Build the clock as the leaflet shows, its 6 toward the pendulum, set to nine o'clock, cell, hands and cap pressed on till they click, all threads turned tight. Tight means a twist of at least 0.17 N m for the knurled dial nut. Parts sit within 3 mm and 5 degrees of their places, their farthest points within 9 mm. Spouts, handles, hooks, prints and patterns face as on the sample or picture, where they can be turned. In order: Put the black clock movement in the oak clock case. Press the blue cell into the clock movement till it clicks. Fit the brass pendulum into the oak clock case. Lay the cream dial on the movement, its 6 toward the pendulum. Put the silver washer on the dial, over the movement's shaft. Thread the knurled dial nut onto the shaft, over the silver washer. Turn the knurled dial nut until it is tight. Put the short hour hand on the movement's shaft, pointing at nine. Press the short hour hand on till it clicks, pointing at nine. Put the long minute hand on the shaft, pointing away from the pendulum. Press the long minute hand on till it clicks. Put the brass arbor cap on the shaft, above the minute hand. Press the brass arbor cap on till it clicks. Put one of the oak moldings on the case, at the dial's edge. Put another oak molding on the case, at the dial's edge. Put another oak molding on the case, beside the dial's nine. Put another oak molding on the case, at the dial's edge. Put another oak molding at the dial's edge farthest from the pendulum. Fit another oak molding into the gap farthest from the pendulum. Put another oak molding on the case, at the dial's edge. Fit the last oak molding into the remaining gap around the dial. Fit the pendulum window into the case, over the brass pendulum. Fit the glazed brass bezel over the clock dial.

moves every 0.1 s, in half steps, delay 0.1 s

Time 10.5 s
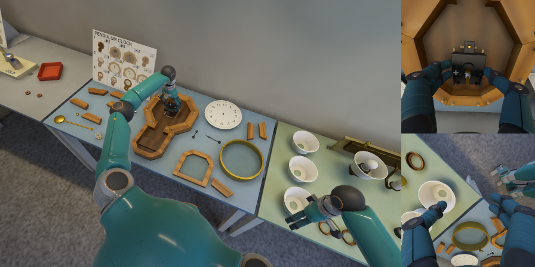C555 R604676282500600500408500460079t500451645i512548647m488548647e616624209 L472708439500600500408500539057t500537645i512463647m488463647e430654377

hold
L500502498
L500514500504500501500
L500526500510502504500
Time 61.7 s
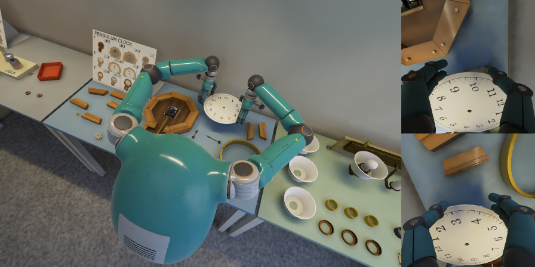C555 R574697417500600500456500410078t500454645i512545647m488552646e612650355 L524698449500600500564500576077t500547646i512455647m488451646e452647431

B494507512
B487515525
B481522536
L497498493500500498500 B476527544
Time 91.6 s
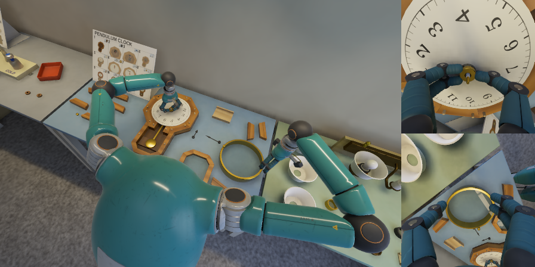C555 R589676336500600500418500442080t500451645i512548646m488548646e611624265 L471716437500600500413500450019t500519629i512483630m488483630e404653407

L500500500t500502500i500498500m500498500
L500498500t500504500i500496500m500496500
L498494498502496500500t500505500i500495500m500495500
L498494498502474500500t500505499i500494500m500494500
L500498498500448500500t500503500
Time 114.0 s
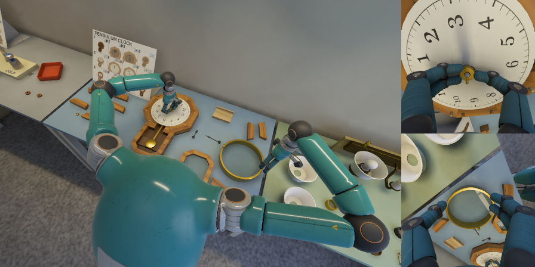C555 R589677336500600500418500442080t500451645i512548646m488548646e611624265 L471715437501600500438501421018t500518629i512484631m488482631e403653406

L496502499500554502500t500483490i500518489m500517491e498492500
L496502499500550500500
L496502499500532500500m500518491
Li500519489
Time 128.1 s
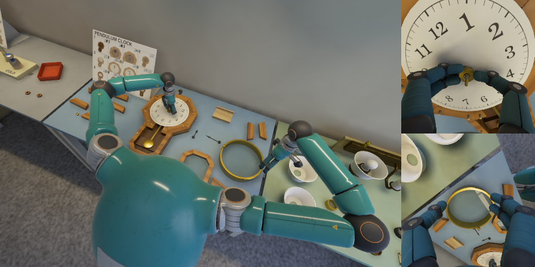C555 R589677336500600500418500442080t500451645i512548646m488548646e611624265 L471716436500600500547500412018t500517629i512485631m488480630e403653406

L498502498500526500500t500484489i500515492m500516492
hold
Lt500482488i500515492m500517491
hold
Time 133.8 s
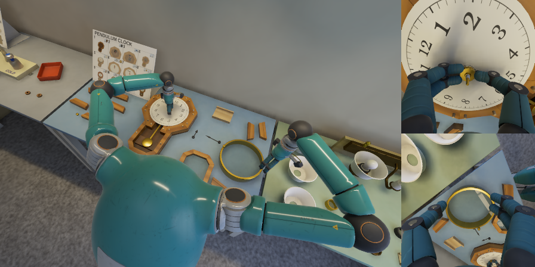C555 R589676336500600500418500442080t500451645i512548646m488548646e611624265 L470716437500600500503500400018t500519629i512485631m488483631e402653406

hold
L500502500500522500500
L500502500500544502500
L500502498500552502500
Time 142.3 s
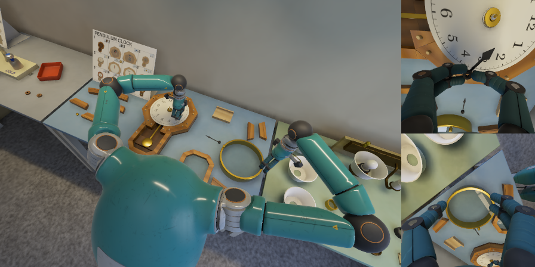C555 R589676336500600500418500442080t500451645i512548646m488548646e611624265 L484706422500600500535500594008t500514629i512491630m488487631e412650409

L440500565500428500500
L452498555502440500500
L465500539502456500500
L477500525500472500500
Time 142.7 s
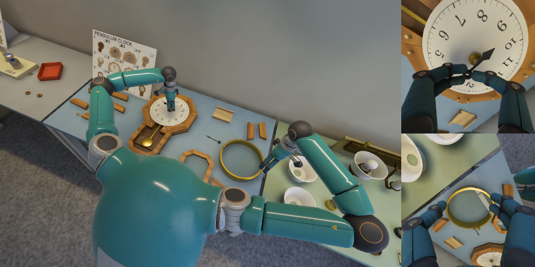C555 R589676336500600500418500442080t500451645i512548646m488548646e611624265 L472706435500600500485500599008t500514629i512491630m488487631e404648407

L490500512500486500500
hold
hold
Lt500499500m500503498
hold
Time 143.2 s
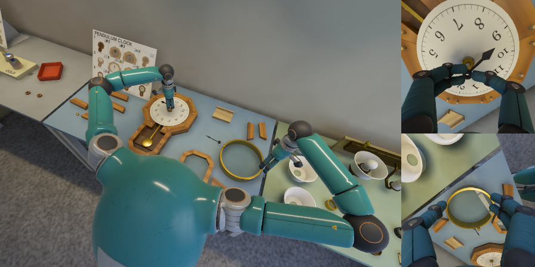C555 R589676336500600500418500442080t500451645i512548646m488548646e611625265 L470706437500600500475500597008t500514629i512491630m488487631e402648406

hold
L498508502500506500500
L496514501500512500500
L496510501
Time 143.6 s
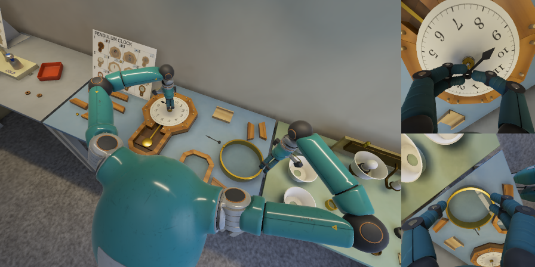C555 R589676336500600500418500442080t500451645i512548646m488548646e611625265 L470706437500600500477500597008t500514629i512491630m488488630e402648406

hold
hold
hold
L500504500
L500506500
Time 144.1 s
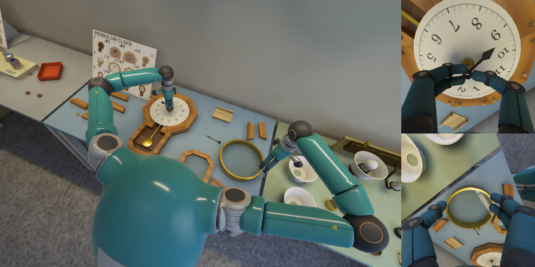C555 R589676336500600500418500442080t500451645i512548646m488548646e611625265 L469708438500600500481500598008t500514629i512491630m488488630e402649406

L500510500
L500514500
L500518500
L500518500
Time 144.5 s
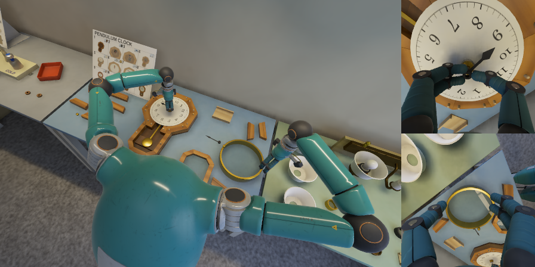C555 R589677336500600500418500442080t500451645i512548646m488548646e611625265 L469710437500600500481500598008t500514629i512491630m488488630e402650406

L500516500
L500514500
L500510500
hold
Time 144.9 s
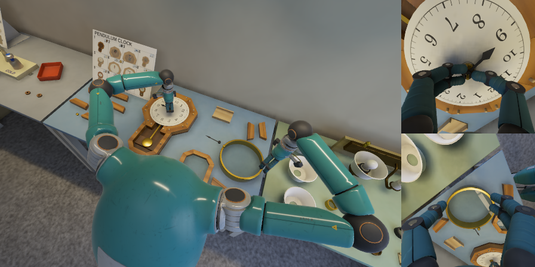C555 R589676336500600500418500442080t500451645i512548646m488548646e611625265 L469713437500600500481500598008t500514629i512491630m488488630e402652406

hold
hold
Lt500496499i500501500m500504498
Lt500495498i500503499m500505498
L500502500
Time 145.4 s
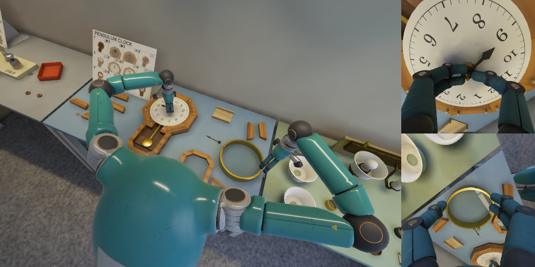C555 R589676336500600500418500442080t500451645i512548646m488548646e611625265 L469714437500600500481500598007t500514629i512491630m488488630e402652406

Lm500506497
L500500500
hold
hold
L500500500500492500500
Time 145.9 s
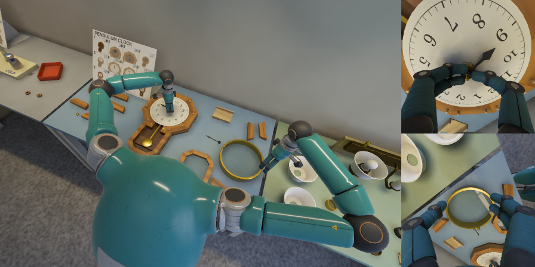C555 R589677336500600500418500442080t500451645i512548646m488548646e611625265 L469714438500600500481500598006t500513629i512492630m488488630e402652406

L500500500500486500500
L500500500500490500500
hold
hold
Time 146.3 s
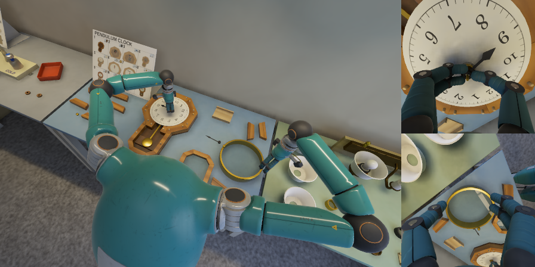C555 R589677336500600500418500442080t500451645i512548646m488548646e611625265 L469714438500600500474500597006t500513629i512492630m488488630e402652406

L500502500500498500500
L500502500500496500500
L500504500
L500508500
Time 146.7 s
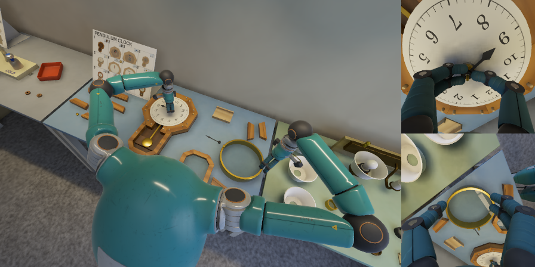C555 R589676336500600500418500442080t500451645i512548646m488548646e611625265 L469714438500600500472500596006t500513629i512492630m488488630e402652406

L500510500
L500510500
L500508500503500505500
L500506500505500509500
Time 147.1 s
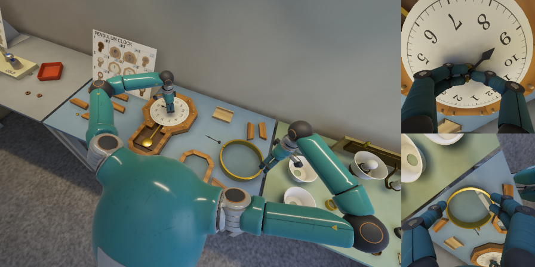C555 R589676336500600500418500442080t500451645i512548646m488548646e611625265 L469715438500600500472500596006t500513629i512492630m488489629e402652406

L500506500503500509500
hold
L500508500499500496500
L500508500496500489500
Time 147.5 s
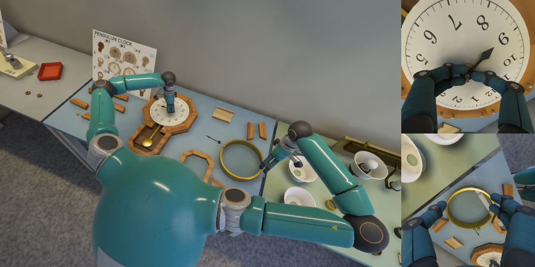C555 R589677336500600500418500442080t500451645i512548646m488548646e611625265 L469715438495600502472496596005t500513629i512492629m488489629e404652407

L498508500492500486500
L498508500492500486500
hold
L500508500500500500500
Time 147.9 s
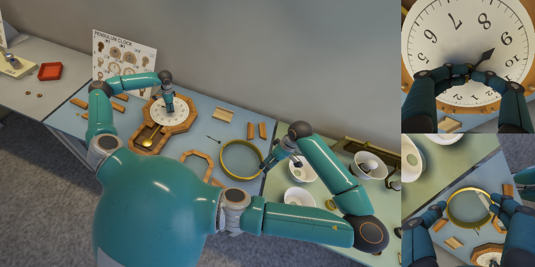C555 R589677336500600500418500442080t500451645i512548646m488548646e611625265 L469715438505600498472503596005t500513628i512492629m488489629e400653406

L500506500501500506500
L500506500502500511500
L500506500503500507500
hold
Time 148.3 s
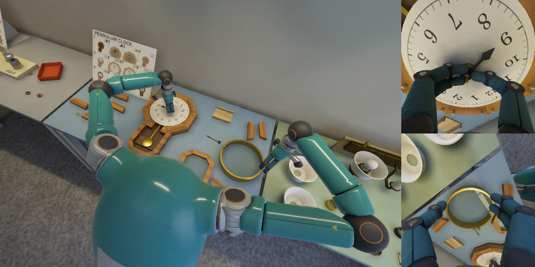C555 R589677336500600500418500442080t500451645i512548646m488548646e611625265 L469715438501600499472501596005t500513628i512492629m488489629e401653406

L500506500
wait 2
L500502500
L500498500500504502500
L500498500500516502500
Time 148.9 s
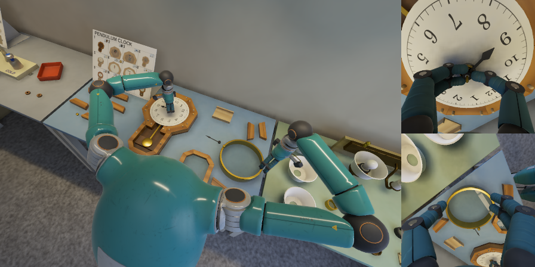C555 R589677336500600500418500442080t500451645i512548646m488548646e611625265 L469715438500600500472500596006t500513629i512492629m488489629e402653406

L500498500500526500500
L500500500500520500500
L500500500500508500500
hold
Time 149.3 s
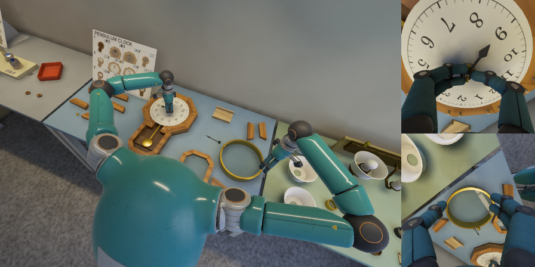C555 R589676336500600500418500442080t500451645i512548646m488548646e611625265 L469715438500600500485500599006t500513629i512492630m488489629e402653406

hold
L500500500500488500500t500497499i500501500m500502499
L500500500500478500500t500501500i500501500m500501500
L500502500500474500500t500502500i500498500m500499500
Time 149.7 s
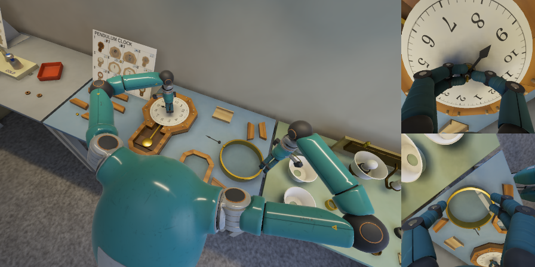C555 R589676336500600500418500442080t500451645i512548646m488548646e611625265 L469714438500600500480500598006t500513629i512492630m488489630e402653406

L500502500500474500500t500503500i500497500m500497500e502494500
L500502500500484500500t500504500i500495500m500496500
Lm500496500
Lt500502500m500498500
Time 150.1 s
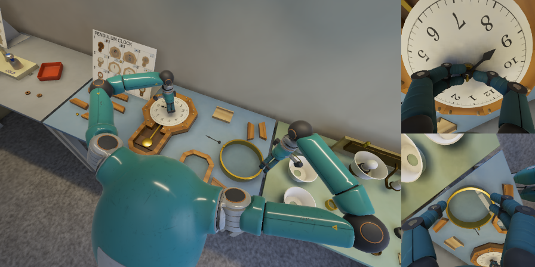C555 R589677336500600500418500442080t500451645i512548646m488548646e611624265 L469715438500600500466500594014t500517629i512487630m488485630e402652406

Li500498500
hold
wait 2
R490500510502510502500t500505500i500494500m500495500 L500500500500510500500t500501500i500496500m500498500
R477502525503520507500 L500500500500524500500
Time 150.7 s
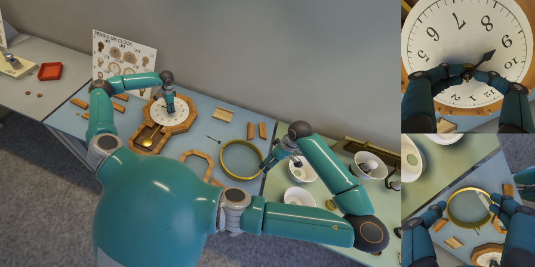C555 R589676336500600501418500443080t500451645i512548646m488548646e611624265 L469715438500600500467500594016t500518629i512486630m488484630e402652406

R461504540502534511500i500494500m500495500 L500498500500530500500
R448506554504546515500t500502500i500494500m500495500 L500498500500532500500
R438508562503554519500t500502500i500495500m500495500 L500498500500534500500m500499501
R434508568503560521500t500504500i500495500m500495500 L500498500500534500500
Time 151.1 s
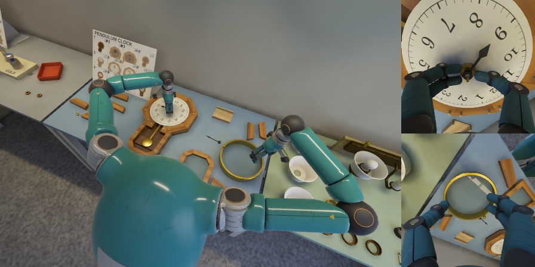C555 R579677346491600504406493468069t500456645i512541646m488542646e615630275 L469714438500600500489500599020t500519629i512482630m488483630e402652406

R431508569500562522500t500505500i500495500m500495500 L500498500500534500500
R431506569498560524500t500505500i500495500m500495500e504528574 L500498500500534500500
R431508569496560526500t500505500i500495500m500495500e496522572 L500498500500534500500
R434508568494560525500t500505500i500495500m500495500 L500500500500534500500
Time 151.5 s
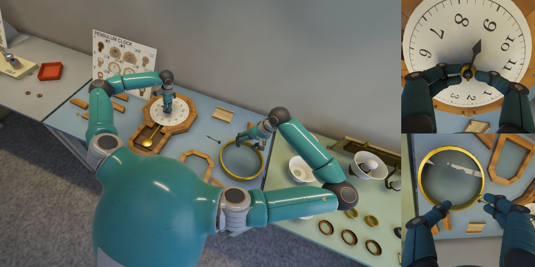C555 R564679361478597511404476512058t500461645i512535646m488536646e617638292 L469714438500600500515500599020t500519629i512482630m488482631e402652406

R433508570491560527500t500505500i500495500m500495500 L500500500500532500500i500500501
R431508569491558527500t500505500i500496500m500495500 L502498500500528500500
R432508567489556529500t500505500i500496500m500495500 L502498500500516500500
R434508568487556530500t500505500i500496500m500495500
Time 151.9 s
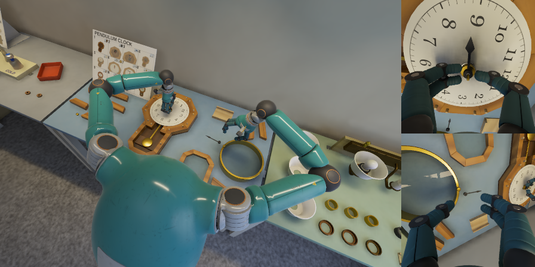C555 R549681377465592517425461553047t500467645i512530646m488531646e614644308 L469714438500600500537500593020t500519629i512482631m488482631e402651406

R434508568485556530500t500505500i500496500m500495500
R431508569482554531500t500505500i500496500m500495500e474518558
R431508569480552531500t500505500i500496500m500495500
R434508568478552531500t500505500i500496500m500495500
